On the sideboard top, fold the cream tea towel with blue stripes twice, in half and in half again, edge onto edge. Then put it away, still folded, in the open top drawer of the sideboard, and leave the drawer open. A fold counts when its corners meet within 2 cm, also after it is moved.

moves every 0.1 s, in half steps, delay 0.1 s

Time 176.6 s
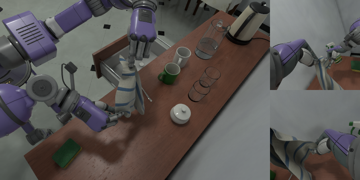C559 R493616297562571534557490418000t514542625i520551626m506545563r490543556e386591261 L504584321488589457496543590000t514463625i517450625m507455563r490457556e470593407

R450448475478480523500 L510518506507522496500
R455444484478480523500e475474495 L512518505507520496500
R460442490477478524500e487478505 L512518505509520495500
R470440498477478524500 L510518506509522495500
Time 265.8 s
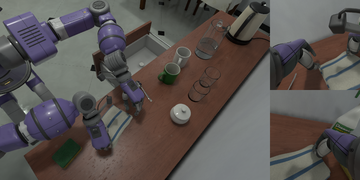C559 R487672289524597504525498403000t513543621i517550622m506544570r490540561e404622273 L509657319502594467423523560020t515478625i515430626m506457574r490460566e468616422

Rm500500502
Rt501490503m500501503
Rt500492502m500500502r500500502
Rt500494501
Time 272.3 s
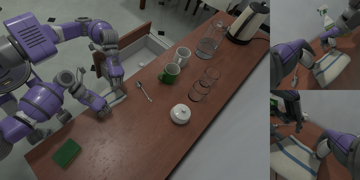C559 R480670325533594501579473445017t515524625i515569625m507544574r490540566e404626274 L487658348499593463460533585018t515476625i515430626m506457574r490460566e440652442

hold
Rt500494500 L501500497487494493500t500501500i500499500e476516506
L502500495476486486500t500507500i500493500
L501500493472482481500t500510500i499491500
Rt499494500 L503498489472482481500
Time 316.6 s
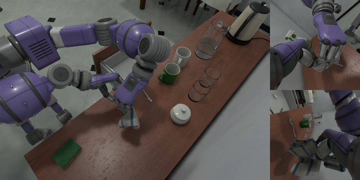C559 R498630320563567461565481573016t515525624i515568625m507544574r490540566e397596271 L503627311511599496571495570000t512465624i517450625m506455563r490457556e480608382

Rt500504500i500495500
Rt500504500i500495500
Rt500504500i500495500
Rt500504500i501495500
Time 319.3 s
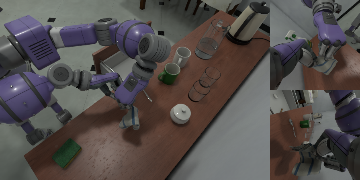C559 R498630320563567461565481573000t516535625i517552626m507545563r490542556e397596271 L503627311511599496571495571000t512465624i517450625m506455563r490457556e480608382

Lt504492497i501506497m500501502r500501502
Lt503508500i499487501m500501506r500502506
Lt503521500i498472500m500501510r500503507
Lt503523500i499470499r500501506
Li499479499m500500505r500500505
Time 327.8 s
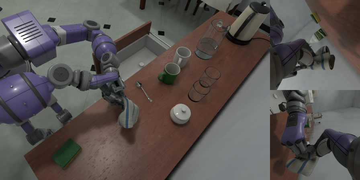C559 R498630320563567461565481573000t515535625i517551626m507545563r490543555e397596271 L499643319571497430570500571000t515464626i517446626m506457574r490459566e449652435

Lt500492498i500505498
Lt500487496i501511496m500500499r500500498
Lt501483494i502518494m500500497r500500497
Lt501482493i503519493
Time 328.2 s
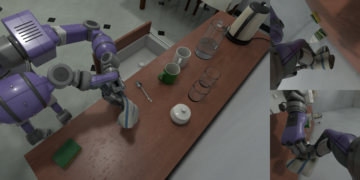C559 R498630320563567461565481573000t515535625i517551626m507545563r490543555e397596271 L499643319571497430570500571000t515462625i516445626m506456573r490459564e449652435

Lt502482493m500500497r500500497
Lt502481493m500500497r500500497
Li503518493m500500497
Lm500500497r500499497
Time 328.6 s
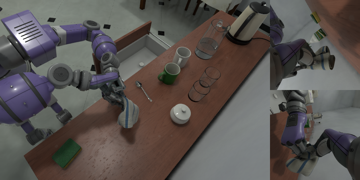C559 R498630320563567461565481573000t515535625i517551626m507545563r490543555e397596271 L499643319571497430570500571000t515463625i516447626m506456568r490459561e449652435

Lm500500497
Lm500500497r500499497
Lm500500497r500499497
R495496496505504504500 L493496499505502504500m500500497
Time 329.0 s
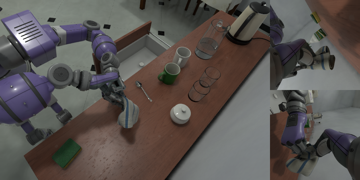C559 R498630320563567461565481573000t515535625i517551626m507545563r490543555e397596271 L499643319571497430570500571000t515463626i517446626m506456565r490458558e449652435

R490492494510506510500 L486492499509504509500m500499498r500499498
R485490490514508513500 L478486498514508513500
R484490491517508514500 L476484497517510514500m500499499
R483488489520510516500 L473484496517510516500
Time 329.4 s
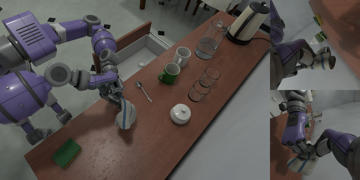C559 R495628319556575464570480568000t515535625i517551626m507545563r490543555e395594270 L495641319567509427574500568000t515463626i517446626m506455563r490457556e452642437

R479486486521510518500 L471484497520510516500
R478486485521512518500 L470480498523512517500
R477486483523512517500 L469480497524512519500
R474486482524512519500 L467480497525512521500
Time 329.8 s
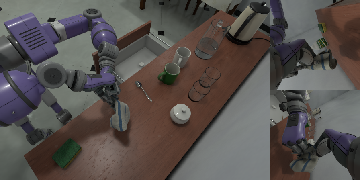C559 R490626316543586473578480559000t515535625i517551626m507545563r490543555e393593268 L488638318559529425579499561000t515463626i517446626m506455563r490457556e455634436

R474486482526512518500 L469480497526512518500
R474488482526512518500 L469478497525512516500
R474490482525512516500 L468480495525512516500
R474490482525512516500 L468482495525512516500
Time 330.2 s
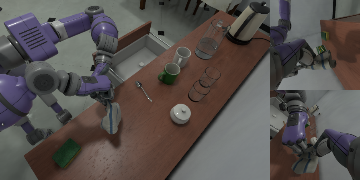C559 R484623313530595487585480548000t515535625i517551626m507545563r490543555e390594264 L481635317548549427584499554000t515463625i517446626m506455563r490457556e460628432

R474492482524512514500 L470482496524512514500
R475494484523510513500 L475484495523512513500
R477494487520508512500 L477486494520510512500
R480496488519508510500 L479488495516508509500
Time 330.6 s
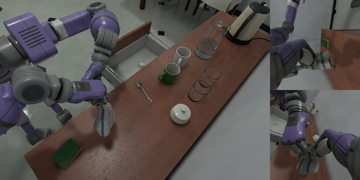C559 R479622310520598501591482538000t515535625i517551626m507545563r490543555e387595259 L475632317536565433588499547000t515463625i517446626m506455563r490457556e465619427

R483496489515508508500 L482490496515506508500
R490498494 L489492497509504504500
hold
R501500502501500502500 L501500502
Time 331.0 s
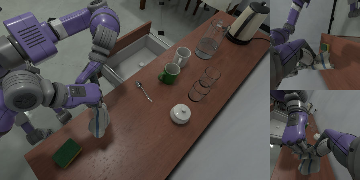C559 R476621308517598507592482534000t515535625i517551626m507545563r490543555e385596257 L472631316532571437590499544000t515463625i517446626m506455563r490457556e467615424

hold
hold
R499500498
hold
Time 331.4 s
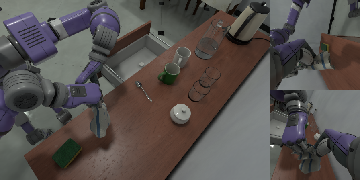C559 R476621308516598507593483534000t515535625i517551626m507545563r490543555e385596257 L472631316532571437590499544000t515463625i517446626m506455563r490457556e467616424

hold
hold
hold
hold
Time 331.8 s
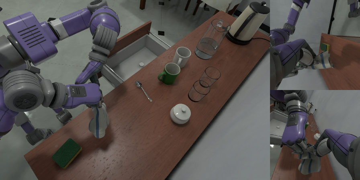C559 R476621308516598507593483534000t515535625i517551626m507545563r490543555e385596257 L472631316532571437590499544000t515463625i517446626m506455563r490457556e467616424

hold
hold
hold
hold
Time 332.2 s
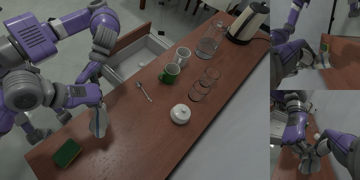C559 R476621308516598507593483534000t515535625i517551626m507545563r490543555e385596257 L472631316532571437590499544000t515463625i517446626m506455563r490457556e467616424

hold
Rt501515495i502487495m500500501r500500501
Rt501504498i500500499m500499505r500499505
Rt500491499i498517501m500501507r500498508
Rt500486499i498521500m500499509r500499507
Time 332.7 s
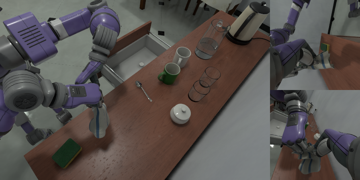C559 R476621308516598507593483534005t515532624i516559626m507545568r490541561e385596257 L472631316532571437590499544000t515463625i517446626m506455563r490457556e467616424

Rt500485500i499520499m500498505r500499506
Rt500492500i500510499m500499504
Ri500502499
Ri500499500m500500502
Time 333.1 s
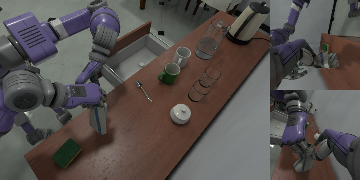C559 R476621308516598507593483534023t515521624i515574625m507544573r490540566e385596257 L472631316532571437590499544000t515463625i517446626m506455563r490457556e467616424

Rt500501500
hold
hold
hold
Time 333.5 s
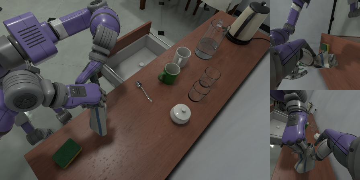C559 R476621308516598507593483534021t515521624i515573625m507543574r490540566e385596257 L472631316532571437590499544000t515463625i517446626m506455563r490457556e467616424

R498490501500502500500
R495474498500506500500
R491460496499508498500
R487456489499510498500
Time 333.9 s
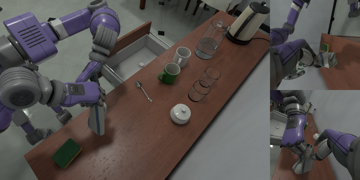C559 R475616308517598506594482530021t515522624i515573625m507543574r490540566e384593258 L472631316532571437590499544000t515463625i517446626m506455563r490457556e467616424

R478464476501514497500
R465480455502516495500
R454496441501516493500e436492457 L505498504505494504500
R452508437500516491500 L514498513510482510500
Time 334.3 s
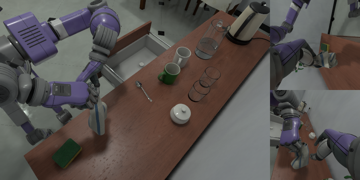C559 R469612300521598505596479520021t515522624i515573625m507543574r490540566e375590252 L473631317532572438589499546000t515463625i517446626m506455563r490457556e467616424

R458528443501516493500 L521496523515472515500
R470554457500514496500 L523494526516468517500
R480568468499510498500 L524494523516468517500
R485566476500508500500 L526496522514468517500
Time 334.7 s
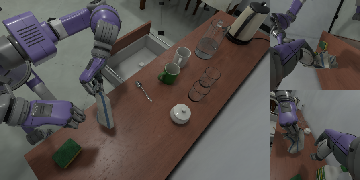C559 R462621290526597502596474511021t515522624i515573625m507543574r490540566e365594244 L477631322535581454577503564000t515463625i517446626m506455563r490457556e466616425

R489548483500506500500 L526496522514468517500
R495524491 L523494522512466518500
L522494520511466517500
R500500500500500500500 L522496520509466516500
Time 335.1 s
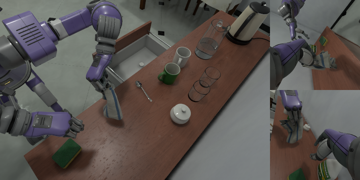C559 R461628287526597502596474508021t515522624i515573625m507543574r490540566e363597242 L483630328533590471556506583000t515463625i517446626m506455563r490457556e466615425

L521496518507466517500
L521496518507466517500
L522494515507464517500
L520494516504464516500
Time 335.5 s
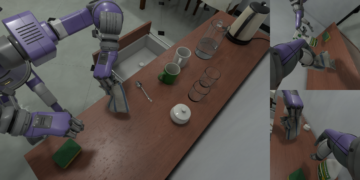C559 R460628287526597502596474508021t515522624i515573625m507543574r490540566e363598242 L487629332528594482536507593000t515463625i517446626m506455563r490457556e465615426

L519496515503466514500
L520496516503464514500
L519496515504464516500
L519494515504464516500
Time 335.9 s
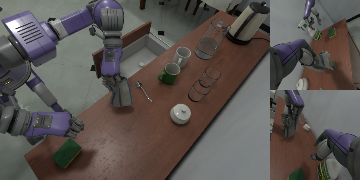C559 R460628287526597502596474508021t515522624i515573625m507543574r490540566e363597242 L491628335520597491510508599000t515463625i517446626m506455563r490457556e465616426

L521496514503466514500
L521496514503466514500
L519496515503464514500
L519494515503464514500
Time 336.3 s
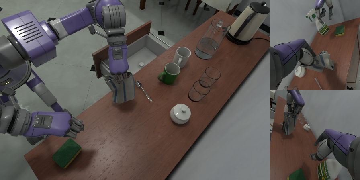C559 R460628287526597502596474508021t515522624i515573625m507543574r490540566e363597242 L495627339510599497480505598000t515463625i517447626m506455563r490457556e465615426

L520496516502464517500
L522496515502464517500
L516498512503472510500
L508498507502486504500
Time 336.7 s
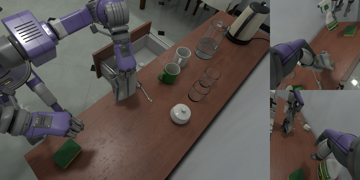C559 R460628288526597502596474508021t515522624i515573625m507543574r490540566e363597242 L498627342501600500459500591000t514463625i517447626m506455563r490457556e465613425

hold
hold
hold
hold
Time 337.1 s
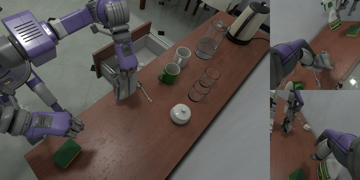C559 R460628288526597502596474508021t515522624i515573625m507543574r490540566e363597242 L498627342500600500458500591000t514463625i517447626m506455563r490457556e465613425

hold
hold
hold
hold
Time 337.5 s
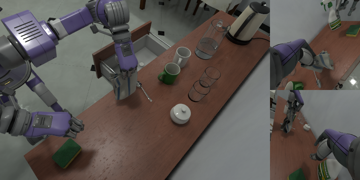C559 R460628287526597502596474508021t515522624i515573625m507543574r490540566e363597242 L498627342501600500458500591000t514463625i517447626m506455563r490457556e465613425

hold
L498502522498484501500
L496504543498470501500
L495504555501462502500
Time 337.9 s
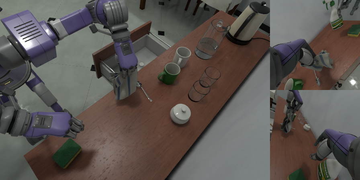C559 R460628287526597502596474508021t515522624i515573625m507543574r490540566e363597242 L498627346500600499449501586000t514463625i517447626m506455563r490457556e464617428

L495504555503462501500
L494504553500462500500
L494504553500462500500
L494504553501462502500
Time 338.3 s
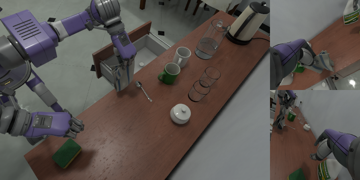C559 R460628288526597502596474508021t515522624i515573625m507543574r490540566e363598242 L497628358500600499427501568000t514463625i517447626m506455563r490457556e461626431

L496506552503462501500
L496508552503462501500
L495508555503462501500
L495510555501462502500
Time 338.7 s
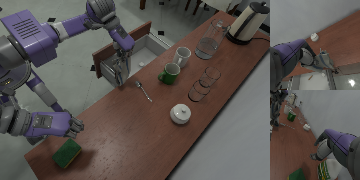C559 R460628288526597502596474508021t515522624i515573625m507543574r490540566e363598242 L496629369500600500411500546000t514463625i517447626m506455563r490457556e459632433

L495512555501462502500
L497516554502462504500
L498518556500462504500e475512520
L498522556500462504500e462500534
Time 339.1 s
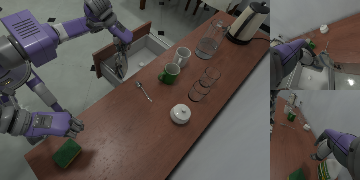C559 R461628287526597502596474508021t515522624i515573625m507543574r490540566e363597242 L495633382497600499401498516000t514463625i517447626m506455563r490457556e455638435

L499522557503462505500e457492539
L499524557501462506500e459494533
L500528555501462506500e460498531
L500530555501462506500e465502523
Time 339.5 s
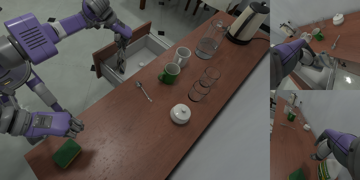C559 R460628287526597502596474508021t515522624i515573625m507543574r490540566e363598242 L495638392494600498401494492000t514463625i517447626m506455563r490457556e447637443

L500530555501462506500e461498525
L500530555498464505500e460498524
L499534553498464505500e461498521
L499544553499462507500e456492524
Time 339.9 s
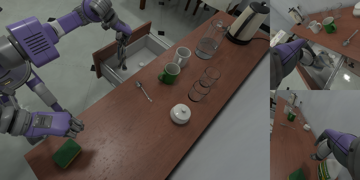C559 R460628288526597502596474508021t515522624i515573625m507543574r490540566e363598242 L495646405490599494408489462000t513463625i517447626m506455563r490457556e438637447

L499552548499462507500e451482527
L497564540497466506500e451476522
L496572534497468506500e453474523
L494578522496474505500e461484516
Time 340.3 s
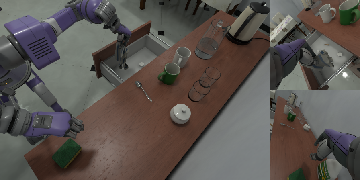C559 R460627288526597502596474508021t515522624i515573625m507543574r490540566e363597242 L494658412487599490419484443000t513463625i517447626m506455563r490457556e428632452

L491582514496480505500
L492580507495484503500
L493578504496486502500
L494570501496490502500
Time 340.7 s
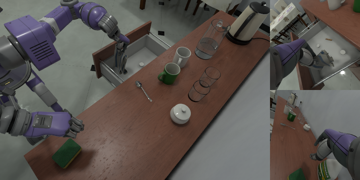C559 R460628288526597502596474508021t515522624i515573625m507543574r490540566e363598242 L492675414486598485428480434000t513463625i517447626m506455563r490457556e423633454

L496560500498494501500
L495556498498496501500
L495554498498498501500e497500499
L496552497e498496501
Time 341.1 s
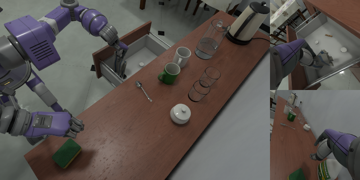C559 R460627288526597502596474508021t515522624i515573625m507543574r490540566e363597242 L491688414486598483430478432000t513463625i517447626m506455563r490457556e422635454

L496548497
R500502500 L496530497
L499508498498500501500
hold
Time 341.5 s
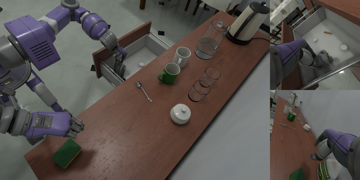C559 R460628287526597502596474508021t515522624i515573625m507543574r490540566e363598242 L491693413485597483430478432000t513463625i517447626m506455563r490457556e422635454

hold
L500500500
hold
hold
hold
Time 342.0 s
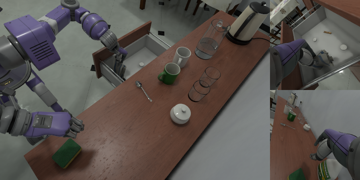C559 R460628288526597502596474508021t515522624i515573625m507543574r490540566e363598242 L491693413485597483430477432000t513463625i517447626m506455563r490457556e422635454

L499514498499500503500
L499526498497500504500
L510526510492500507500
L525520525487500509500
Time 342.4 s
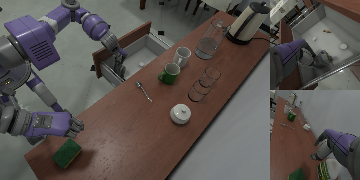C559 R460628288526597502596474508021t515522624i515573625m507543574r490540566e363598242 L491697413483597481431475432000t513463625i517447626m506455563r490457556e423635453

L534518534484500513500
L538518536484502513500
L540520540484502513500
L540524540485500515500
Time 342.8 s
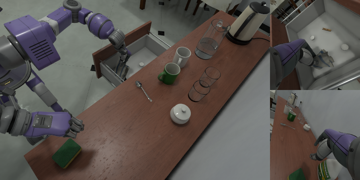C559 R460628288526597502596474508021t515522624i515573625m507543574r490540566e363598242 L498701420474592471433461436000t513463625i517447626m506455563r490457556e426637452

L540528540485500515500
L539532538485500515500
L535538536487500514500e546498480
L534542534488500511500e553498476
